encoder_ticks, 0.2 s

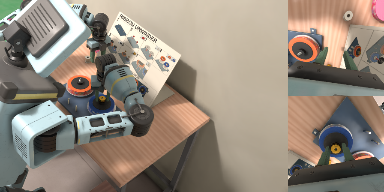R joints 116 30 -82 110 90 -97 -155, 455 -100 932, 0 0 -100, -81 58 0, 38. L joints 129 19 -97 72 -80 90 -44, 598 109 962, 0 0 -100, 99 -11 0, 50. Torso joints 384. Base. Camera -331 -908 2054, 58 43 -69, 70 -70 15
3365,2393,1113,3300,3072,944,288,38,3513,2268,943,2872,1141,3066,1550,50,384,0,0,2048

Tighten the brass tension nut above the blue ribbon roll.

3362,2392,1117,3300,3070,941,189,1,3513,2268,943,2873,1141,3066,1550,50,384,0,0,2048
